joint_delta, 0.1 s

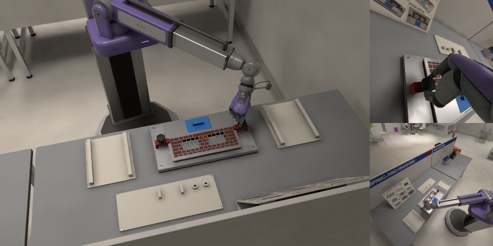R joints -38 83 238 -37 -80 90, 704 367 87, 0 1 -100, 69 -73 0, 10, tips 10 25 121, 17 69 123, 7 33 70, -8 29 64, -17 31 56. Torso joints 701. Base. Camera 1583 -179 1283, -62 20 -76, 36 93 -4

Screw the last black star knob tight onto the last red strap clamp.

R497502526507415596490t513526491i503472492r500500498l501499501 B500500500
